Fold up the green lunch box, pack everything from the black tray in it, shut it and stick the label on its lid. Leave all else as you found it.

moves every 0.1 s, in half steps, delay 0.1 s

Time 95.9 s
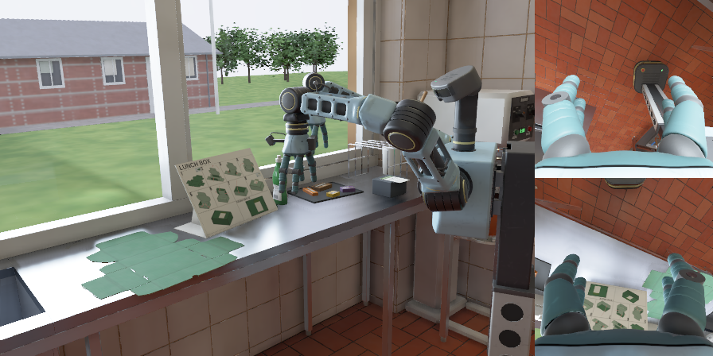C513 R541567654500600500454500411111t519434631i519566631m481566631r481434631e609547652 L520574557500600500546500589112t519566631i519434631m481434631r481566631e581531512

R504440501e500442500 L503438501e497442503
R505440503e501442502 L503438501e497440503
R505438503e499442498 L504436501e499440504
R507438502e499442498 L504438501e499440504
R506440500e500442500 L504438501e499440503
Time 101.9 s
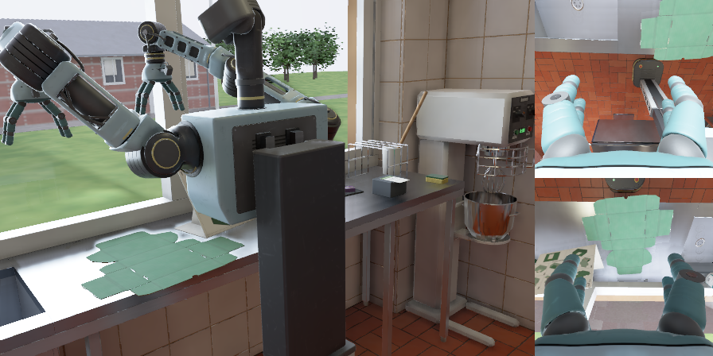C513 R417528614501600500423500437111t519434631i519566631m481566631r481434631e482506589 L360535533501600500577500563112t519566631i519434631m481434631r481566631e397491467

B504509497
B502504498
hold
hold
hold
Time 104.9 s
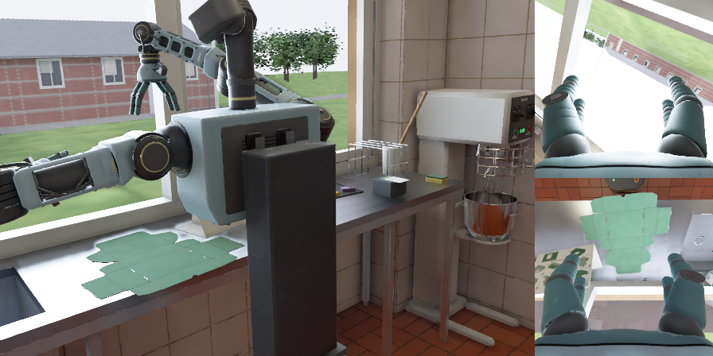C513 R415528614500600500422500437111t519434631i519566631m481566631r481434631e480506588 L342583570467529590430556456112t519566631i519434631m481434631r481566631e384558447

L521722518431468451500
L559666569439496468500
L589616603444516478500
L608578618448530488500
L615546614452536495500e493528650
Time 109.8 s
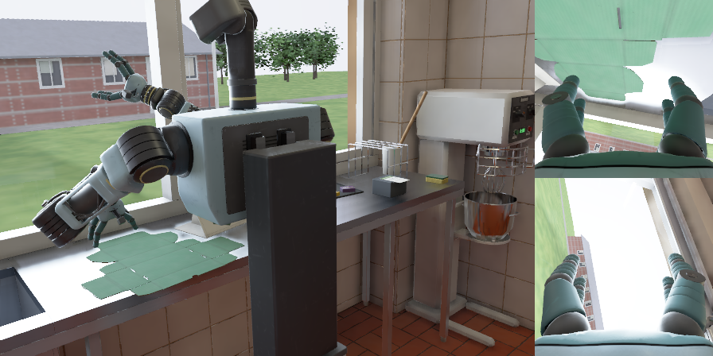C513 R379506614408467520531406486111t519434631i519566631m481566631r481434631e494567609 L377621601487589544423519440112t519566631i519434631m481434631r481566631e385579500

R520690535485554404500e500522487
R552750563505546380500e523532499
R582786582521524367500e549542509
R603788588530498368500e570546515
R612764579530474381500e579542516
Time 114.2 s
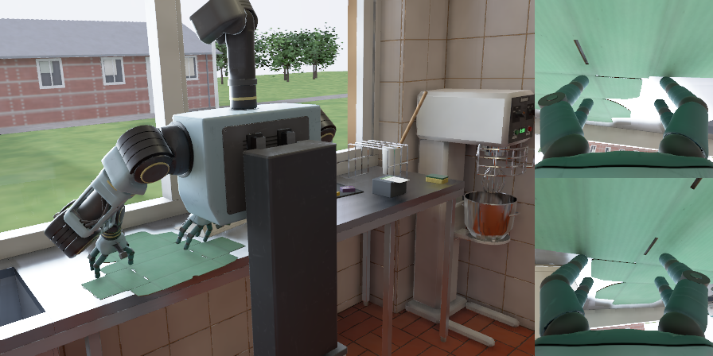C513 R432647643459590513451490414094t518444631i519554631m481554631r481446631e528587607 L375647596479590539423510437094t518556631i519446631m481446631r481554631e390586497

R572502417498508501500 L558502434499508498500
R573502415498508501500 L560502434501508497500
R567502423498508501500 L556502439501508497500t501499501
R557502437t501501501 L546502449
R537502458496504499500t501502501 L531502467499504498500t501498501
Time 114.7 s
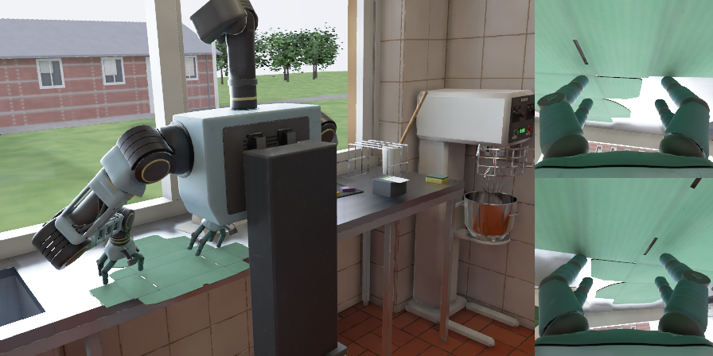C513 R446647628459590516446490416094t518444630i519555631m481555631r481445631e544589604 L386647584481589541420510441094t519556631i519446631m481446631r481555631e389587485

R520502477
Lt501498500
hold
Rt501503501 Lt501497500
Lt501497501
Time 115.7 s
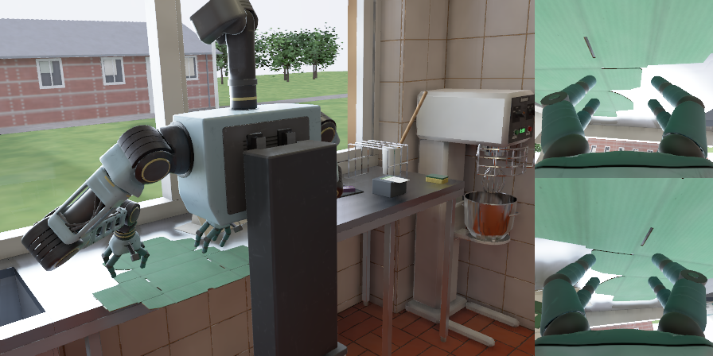C513 R448641623462591515443489418067t519458631i519542631m481542631r481458631e545588605 L393638577480589541413502451065t519540631i519459631m481459631r481542631e386584480

R462476441487522473500t500503500i500498500m500498500r500502500 L587476412486556547500t500497500i500504500m500504500r500495500
R459492433486524469500t500507499i500488499m500488499r500512499 L592484409487558549500t500489498i500518497m500518497r500482497
R456500430485526467500t500504500i500495500m500495500r500505500 L594488410485560549500t500497500i500505500m500505500r500495500
R459506433483526468500t500510499i500485498m500485498r500515498 L595494418485560549500t500486498i500520496m500520496r500481496
R463512439484524470500t500501500i500499500m500499500r500501500 L596500428485560549500t500502501i500496501m500496501r500503501
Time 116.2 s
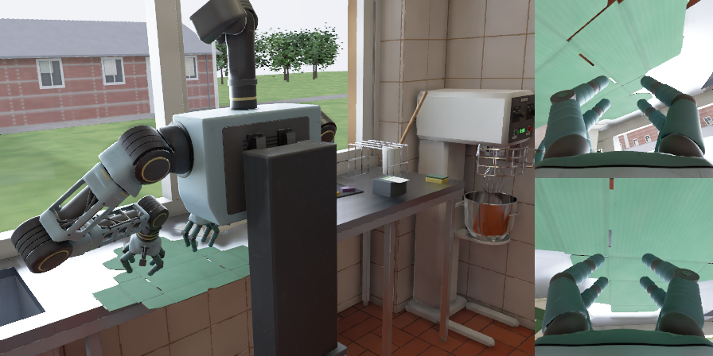C513 R440639610484598509428495431044t519469631i519530631m481529631r481470631e525592603 L411634560467584544406467491038t519528630i519474630m481474630r481527630e386582473

R470518449488518477500i500502500m500502500r500498500 L599506444483560550500i500495501m500495501e520528516
R480528465492512484500 L601512456483560550500r500509502e528536533
R489532480495508491500t500499500 L603516466483560550500
R497532491 L602518471482560548500
R501524496 L599528474482556548500
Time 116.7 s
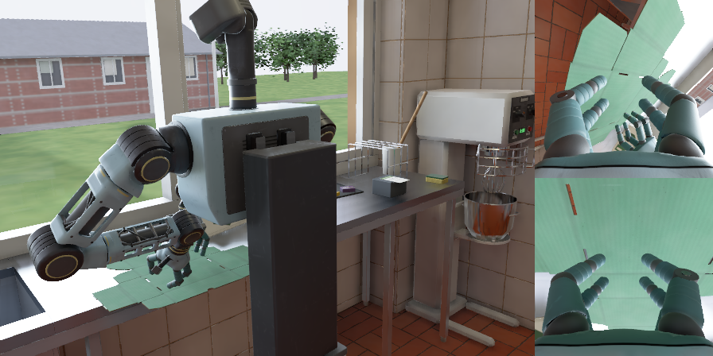C513 R435644603497600504422500438046t519469631i519531631m481531631r481469631e514592599 L431637550459576550429439534045t519531631i519469631m481469631r481531631e392590479

R504514499 L591542474486552547500
L570558481492542539500
L541568491498526526500
L518562496502512514500
L506540500502504506500
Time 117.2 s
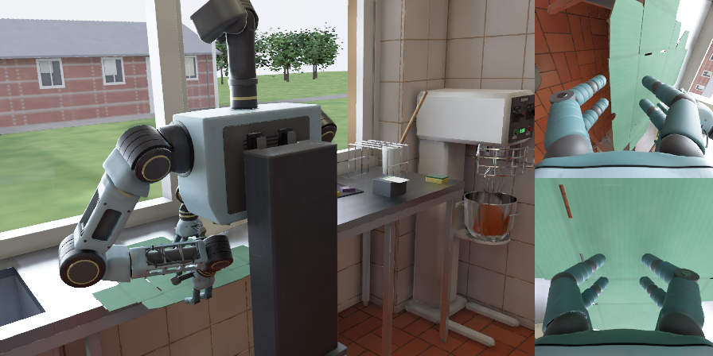C513 R436646603497600503422500438046t519469631i519531631m481531631r481469631e514593598 L443648548454567558458426552046t519531631i519469631m481469631r481531631e400597485

L502518499
hold
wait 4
L499500498
hold
hold
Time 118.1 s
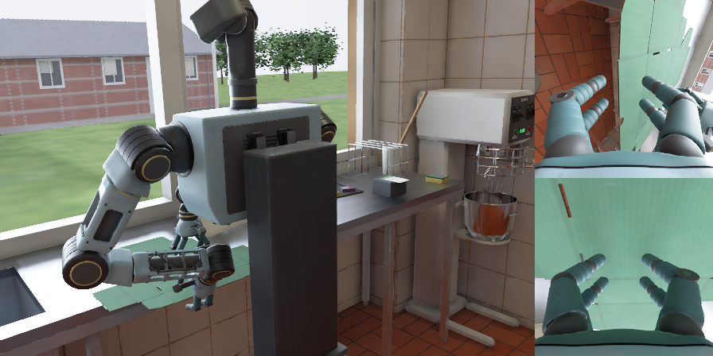C513 R436646603497600503422500438046t519469631i519531631m481531631r481469631e514593598 L443650548454567558458426553046t519531631i519469631m481469631r481531631e401597485

hold
R502508499 L492510509t500495500i500505500m500505500r500495500
R500518500 L484518520
R500530500 L477516531t500495500i500505500m500505500r500495500
R500534500 L473504534t500493499i500510498m500510498r500489498
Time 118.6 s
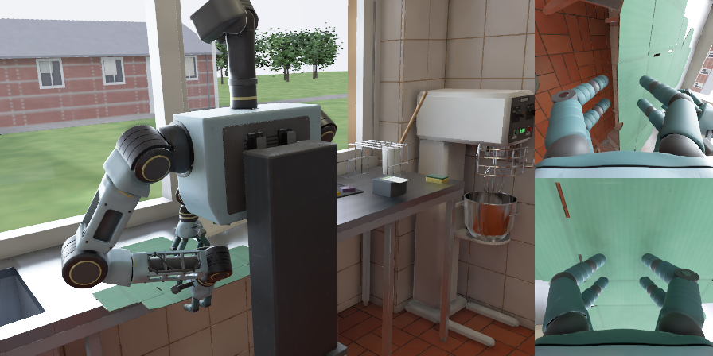C513 R435649603497600503422500438046t519469631i519531631m481531631r481469631e514593598 L441652550454567558458426552037t519527631i519473631m481473631r481527631e400596486

R502526499 L480478528494502496500t500498499i500503499m500503499r500497499
L485458518488500489500t500501500i500499500m500499500r500501500
L487446517480500484500t500502501i500497501m500497501r500503501e466476511
Rt500501501 L484442520474500479500i500498501m500498501
Ri500501501 L478442528469500477500r500501500
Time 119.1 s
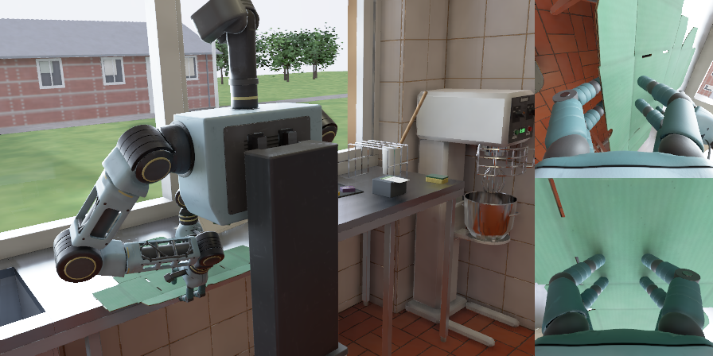C513 R435650603497600503422500438046t519468630i519531630m481531631r481469631e513593597 L438646555460576552453435559037t519525631i519472632m481472632r481525631e395592488

L473446534467500475500
Rt500501502i500501502 L470454542463500472500i500504499m500504499
L467462547463500470500i500506499m500506499
Rt499501502 L463472552465500470500m500507499
L461480555467500471500i500508498m500508498
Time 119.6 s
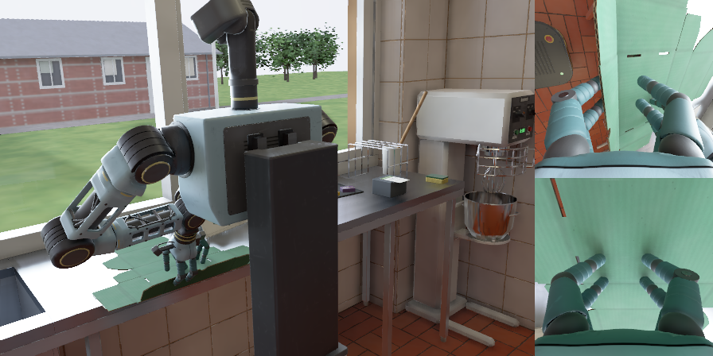C513 R435650604498600503422500438046t519469631i519531631m481531631r481469631e512593597 L432638562476592530443462572039t519525631i519470632m481470632r481526631e389587493

L459490556470500474500i500508498m500509498
L459500556473500477500i500508498m500509498
L461510553477500480500i500508498
L462516550480500484500m500508498
L468520542485500488500i500507499
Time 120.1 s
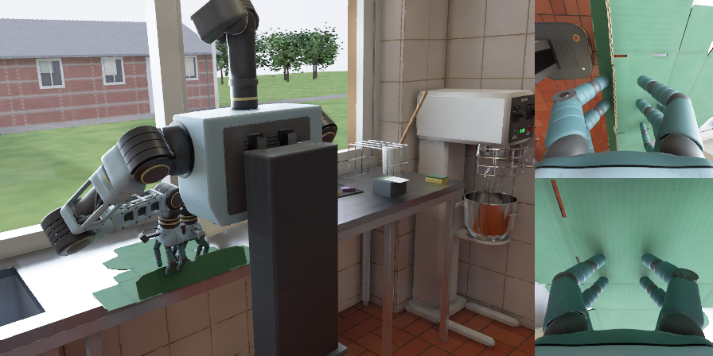C513 R435650603498600503421500438046t518469632i519531631m481531631r481469631e512593597 L424638571492599511439486578035t519525631i519474631m481474631r481526631e389583501

Rt500501500 L473520534491500492500i500507499m500507499
L482516523
L492508509501500497500
L505494490514502491500
R504520499503500501500 L518486471526504483500
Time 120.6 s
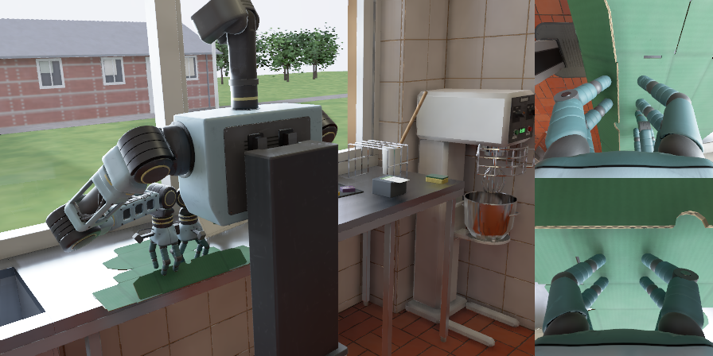C513 R435650604498600503421500438046t518469631i519531631m481531631r481469631e513593597 L422640575497600509439491578033t519525631i519476631m481476631r481526631e389583502

L529486453539506477500i500504499
Ri500501501 L536494442544508475500i500502500m500499500
L541504438548510474500i500500501m500496501
L541512440549510475500i500499501m500495501
L537514446546510479500i500498501
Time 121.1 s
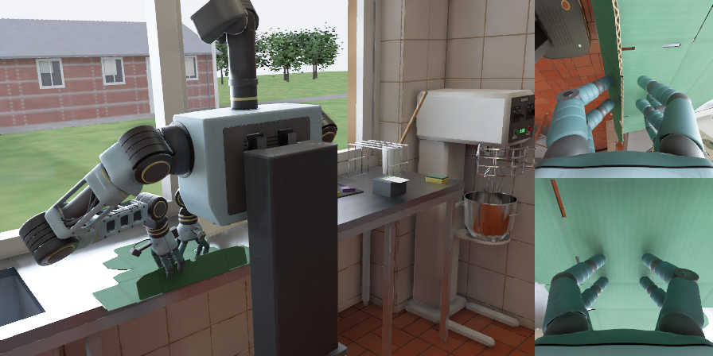C513 R435650603498600503422500438046t519469631i519531631m481531631r481469631e513593597 L429639565514592538440477577031t519525631i519478631m481477631r481526631e384581478

Ri500502501 L531514454538508481500i500498501
L523508467525506487500i500497500
Li500497500m500499500
hold
L502502499
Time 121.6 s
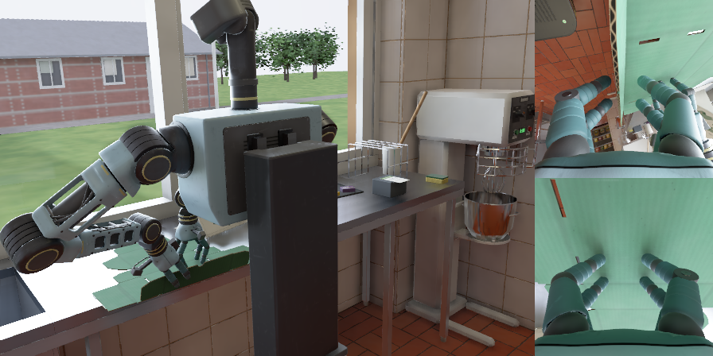C513 R435650603498600503422500438046t519469631i519531631m481531631r481469631e513593597 L433641559523582552441469574034t519525631i519475631m481475631r481526631e385578465

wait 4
L501502502
hold
hold
L501500502
Ri500503501
hold
Ri500503502
L502500499503502503500t500494500i500505500m500505500r500495500
L503502497509502508500
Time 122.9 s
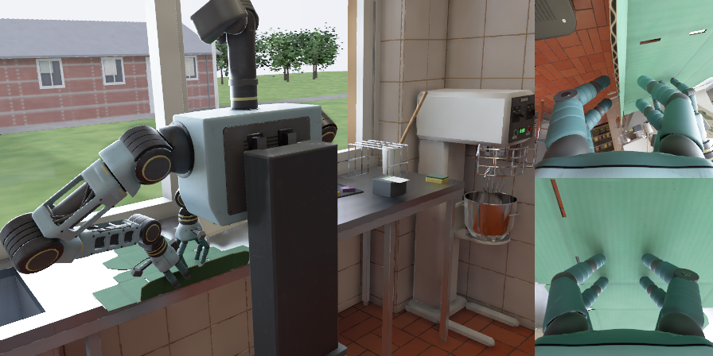C513 R435650603498600503422500438046t519469631i519531631m481531631r481469631e513593597 L433641559523582553441468574033t519524631i519475631m481475631r481525631e385578465

L504504494516502511500t500494500i500505500m500505500
L506506492520502515500t500494500i500505500m500505500r500495500
L506504492517502513500t500494500i500505500m500505500r500495500
L504502494511500509500t500494500i500505500m500505500
Lt500494499i500505500m500505500r500495500
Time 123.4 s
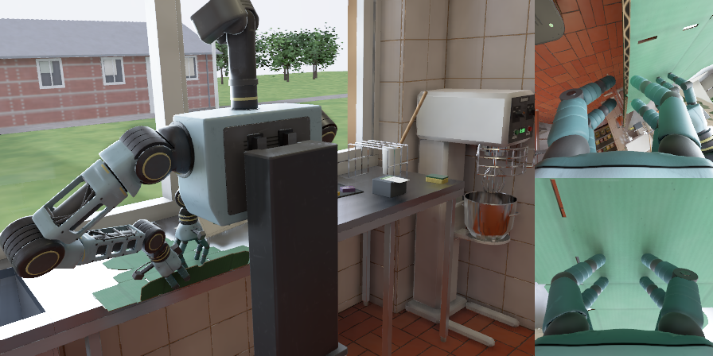C513 R435650603497600503422500438046t519469631i519531631m481531631r481469631e513593597 L434642558517577561445456571015t519514631i519483631m481483631r481518631e387579461

Ri500504501 Lt500494499i500505500m500505500r500495500
Lt500494500i500505500m500505500
Li500505500m500505500r500495500
R504496507498506501500 Lt500495500i500505500m500505500r500495500
R504454520491516499500 Li500505500m500505500
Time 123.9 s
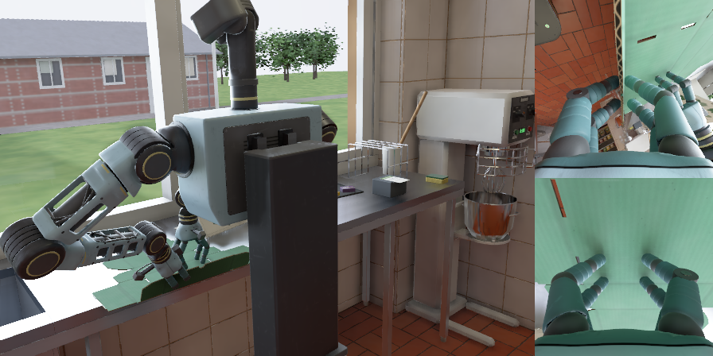C513 R435650604498600502421500438046t518469631i519532631m481531631r481469631e513593598 L434642558516577562445455570001t519507631i519490631m481489631r481511631e387579461

R508412537482528496500 Lt500499500i500505500m500501500r500495500
R517380551473538494500i500499500 Li500500499r500495500
R533378563466548492500t500499499i500498499 L504502499501500502500t500500499i500499499m500499499r500495500
R548390575459556490500i500497499e507454548 L504508499t500489495i500515493m500515493r500488494
R559402582454560488500t500499500e520442561 L504512499503498503500t500480489i500529483m500529483r500476485
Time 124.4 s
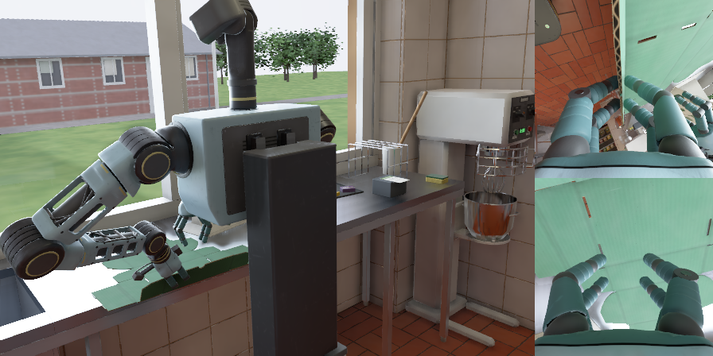C513 R439630614500599484407494463047t518469631i519532632m481531631r481469631e513588604 L434642558516577562445454570000t519506631i519491631m481490631r481506631e387579461

R564412586451562487500e531430568 L506518498506498504500t500474484i500538474m500538473r500468475
R567416589451564487500e537426568 L504522499506498504500i500536474
R567418589452564488500e540422563 L504524499506498504500i500535475m500536474
R561418583452564488500e537422553 L502526499508498506500
R549416572452564488500e527424544 L500528500508500506500
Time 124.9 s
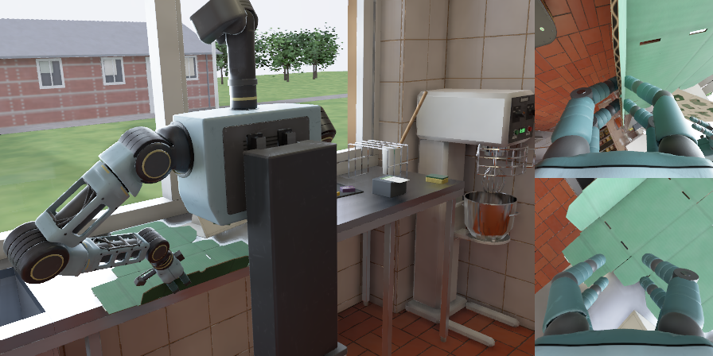C513 R452612631494588453400498509046t518469631i519531631m481531631r481469631e520573617 L434646558512575565446450568000t519505631i519493630m481492631r481504630e390581459

R531412555452564488500e518430534 L499530503509500508500
R510408537452564488500e506446523 L497530505509500508500
R487406519454564488500 L494530506509500508500
R469404502454564488500 L492528507508500506500
R457404491454562488500 L492526509508500506500
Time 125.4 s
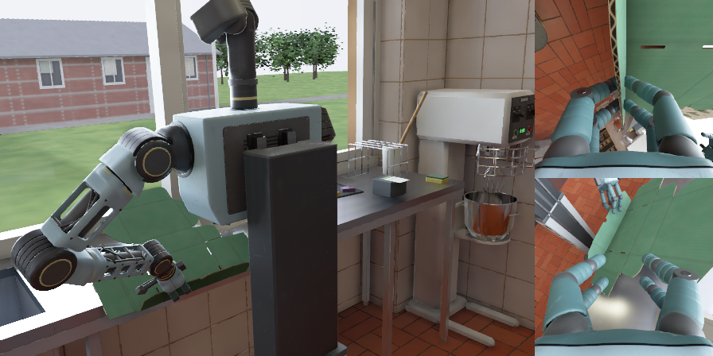C513 R453593638473570433415516551046t518469631i519531631m481531631r481469631e522563622 L433652559509571570449443564000t519505631i519493630m481492631r481504630e393585459

R453406484454560490500 L492522509508500506500
R454414482457556491500 L492520509508500506500
R461426483464548493500 L492518509508500506500
R473446488473536494500 L492514509
R485468492 L492510509505498503500
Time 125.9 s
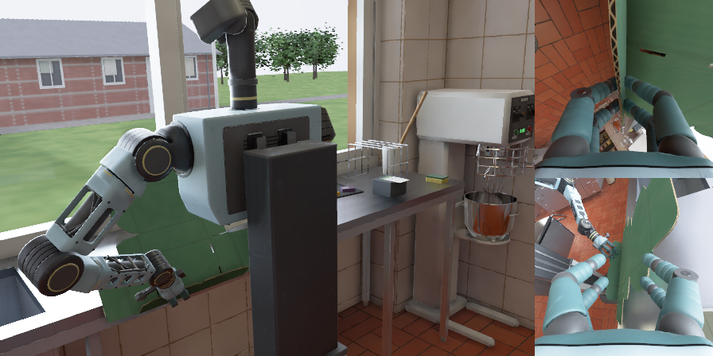C513 R444576636452553430440538571046t518469631i519531631m481531631r481469631e524563622 L431656561506567574452437561000t519505631i519493630m481492631r481504630e396588459

L494508506
R499496496496502501500 L497504503503500501500
hold
L500500500
hold
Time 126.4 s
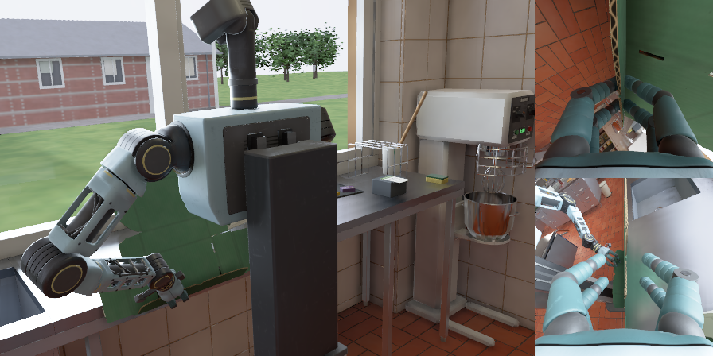C513 R443574635449551430443541571046t518469631i519531631m481531631r481469631e524564622 L431657562505566575453436560000t519505631i519493630m481492631r481504630e397588459

hold
hold
R499500498
hold
R499502498
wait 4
R484510476501500497500t500505500i500495500m500495500r500505500
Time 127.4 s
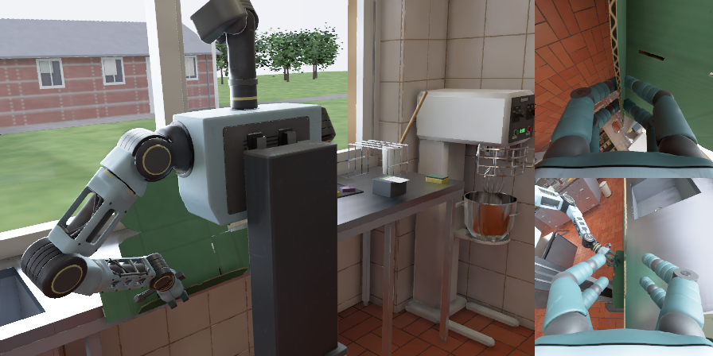C513 R443575635449551430443541571046t518469631i519531631m481531631r481469631e524564622 L431657562505566575453436560000t519505631i519493630m481492631r481504630e397588459

R466522454
R454532437501500496500t500505500i500495500
R450536432t500506500i500495500m500495500r500505500e492524488
R453538435t500506500i500494500m500495500r500505500
R460538442t500506500i500494500
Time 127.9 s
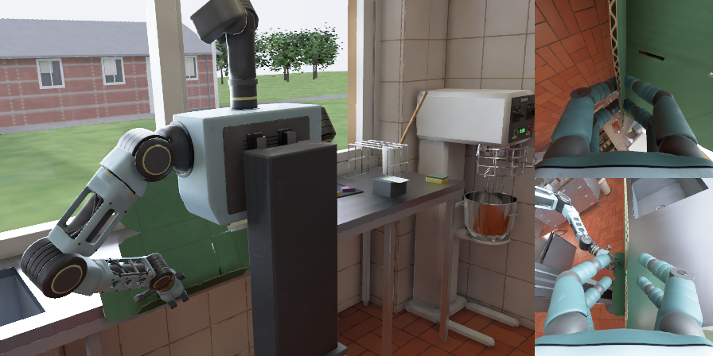C513 R434581625451552430444542571031t518477631i519525631m481525631r481475631e523568620 L431657562505566575453436560000t519505631i519493630m481492631r481504630e397588459

R469532451t500506500i500494500m500496500r500504500
R477524463t500506500i500494500m500496500r500504500
R486514477t500506500i500494500m500496500r500504500
R494508487t500506500i500494500m500496500r500504500
Rt500506499i500494499m500496500r500504500
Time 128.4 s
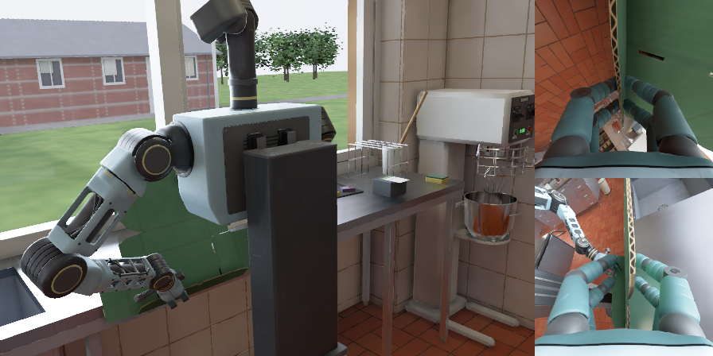C513 R429586618451552430444542571014t518486631i519516631m481519631r481481631e521572618 L431657562505566575453436560000t519505631i519493630m481492631r481504630e397588459

Rt500506499i500494499m500496500r500504500
Rt500506500i500495500m500496500r500504500
Ri500496500m500496500r500504500
Rt500504500i500496500m500496500r500504500
Rt500504500i500495500m500496500r500504500
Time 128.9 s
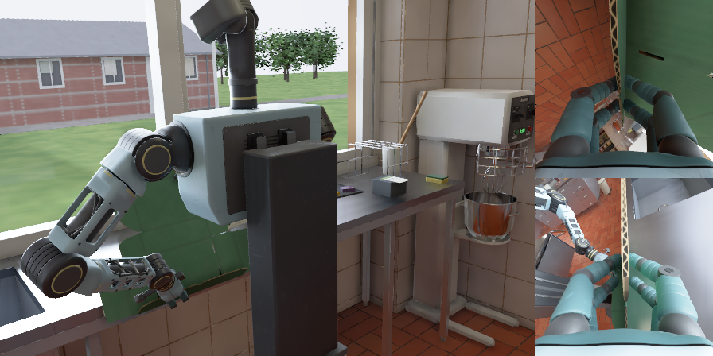C513 R429586618450552430444542571001t518493631i519510631m481514631r481486631e522572618 L431657562505566575453436560000t519505631i519493630m481492631r481504630e397588459

Rt500505498i500492497m500493498r500507498 L502496499497500499500
R500500500503500501500t500514492i500478488m500480490r500520490 L503494497495500497500
R500500500506500504500t500522485i500467476m500470480r500530480 L503490497494500494500
R500500500506500506500t500524484i500466474m500470479r500528480 L504486494491500492500
R502502499509500508500m500471480r500525482 L504482494489498491500
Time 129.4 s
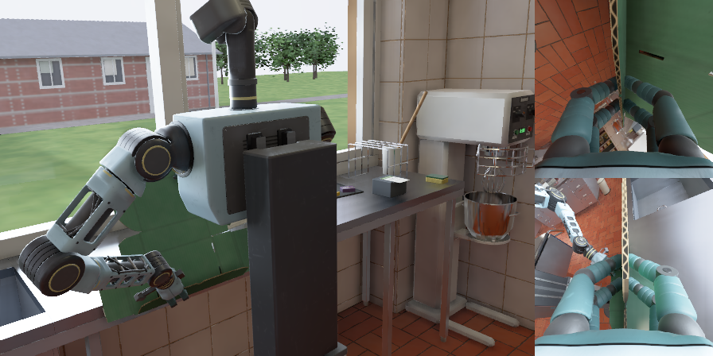C513 R429586618449553432443540572000t518495630i519508630m481508629r481495628e522572618 L431656562507568573451439562000t519505631i519493630m481492631r481504630e395587460

R502504499509500508500i500467476m500472481 L506478492488498489500
R501506502511500509500t500522486 L504476494487500487500
R501508502511500509500 L505472496485500488500
R501512502511500509500 L504472499485500488500
R500518500512500511500 L503470501485500486500
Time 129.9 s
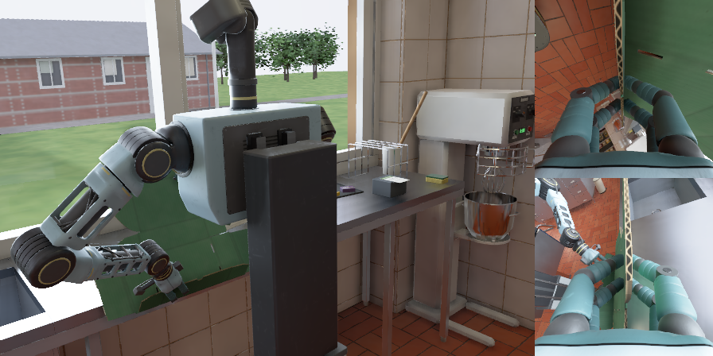C513 R429587619446554436441531575000t518495630i519508630m481508629r481495628e524573617 L431652561512575565446449567000t519505630i519492631m481492630r481505630e390583462

R502522499512500511500 L501468502485500486500
R501526497514498510500 L499466504485502486500
R503532495514498510500 L498468507483502487500
R504538492514498510500 L497470509485502486500
R507540489512500511500 L495472510485500486500
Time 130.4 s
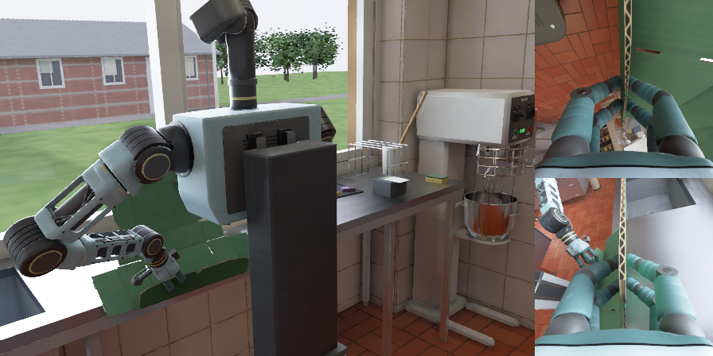C513 R429592620442555440439519577000t518495630i519507630m481508629r481495628e527576616 L431646561520581556442464573000t519505630i519492631m481493630r481506630e386579466

R509542489511500509500 L495474510485500488500t500477485m500534476r500467475
R510542486511500509500 L495476510485502488500
R510540486509500510500 L496480512488502489500
R512540485509500508500i500467475r500524484 L494484513489500491500
R512536485506500506500 L495486510491500490500
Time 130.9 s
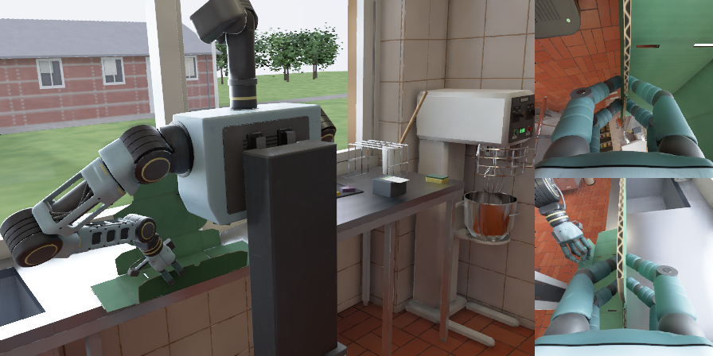C513 R430600618438556445438508578000t518495630i519507630m481508629r481495627e533580614 L430642563527584547439477576000t519505630i519492631m481493630r481506630e383576470

R510532486506500504500 L495488510491500492500
R509528489 L495494510494500494500
R506520492503500501500 L496498508
hold
hold
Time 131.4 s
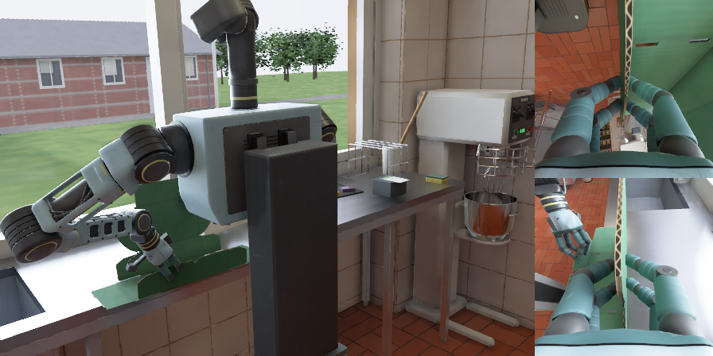C513 R432604616436556447438503578000t518495630i519507630m481508629r481495627e535581612 L429641563530585543438483577000t519505630i519492631m481493630r481506630e382576472

Rt500523485i500467476m500471480r500525482
hold
hold
L501500502500500500500
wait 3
L500500500500500500500
hold
hold
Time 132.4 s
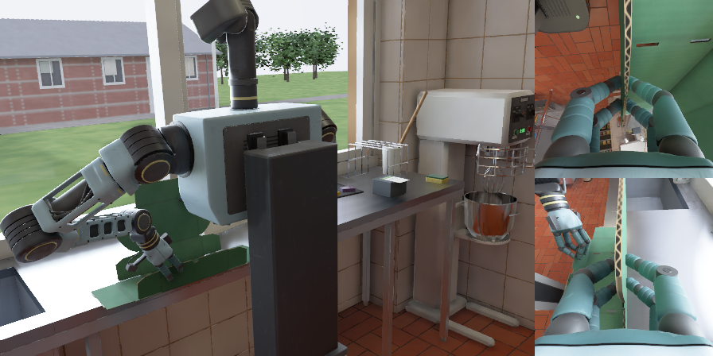C513 R431604616436556447438503578000t519495630i519507630m481508629r481495627e535581612 L430641563531585543438484577000t519505630i519493630m481493630r481506630e382576473

hold
Lt500477485
Rt500522485i500468476 Lt500478485i500534475r500468475
Rt500521485i500469476 Li500534474m500533476r500468474
hold
Rt500522486 Lt500482489i500528481m500527482r500473480
R504514492i500469477 Lt500493497i500511495m500510495r500489494
R508514487t500522486 Lt500502500i500497500m500498500r500502500
R511514482 Lt500504500i500495500m500496500r500504500
R510516480 Lt500506500i500494500m500494500r500506500
R507516483 Lt500517500i500484500m500484500r500517500
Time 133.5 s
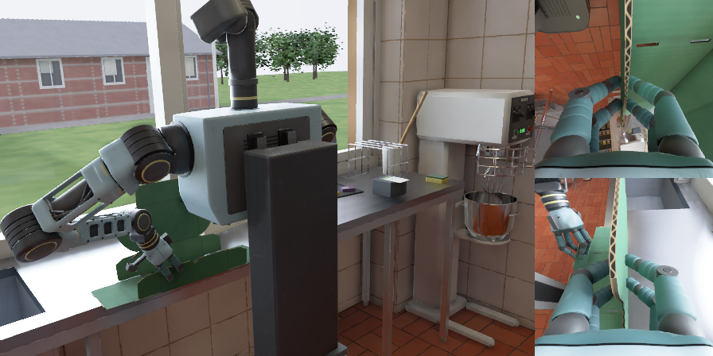C513 R432604615436556448438502579000t519494629i519506629m481508629r481496627e537582612 L429641563531585543438484577003t519508631i519489630m481490630r481509630e381576472

R504516488 L502496499499500503500t500527500i500474500m500469499r500526500
L500464494491500511500t500527500i500474500m500462497r500527500
L494428487480500523500i500482500m500479499r500519500
L456426489470500525500m500494500
L415448497465498520500i500497500
